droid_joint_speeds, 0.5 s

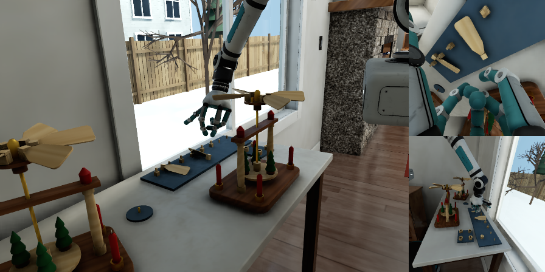R joints 24 54 88 31 47 144, 621 -149 117, 9 37 -93, -98 20 -1, 90, tips 0 -124 123, 19 -6 147, -8 -10 124, 13 -17 93, -19 -6 147. Torso joints 744. Base. Camera 178 709 423, 46 -83 -31, -88 -47 -5

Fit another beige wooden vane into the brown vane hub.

[0.07, 0.26, -0.24, 0.06, 0.05, -0.05, 0.43, 0.000, 0.000, 0.000, 0.000, 0.000, 0.000, 0.000, 0.000, 0.000, 0.000, 0.000, 0.000, 0.000, 0.000, 0.000, 0.000, 0.000, 0.000, 0.000]
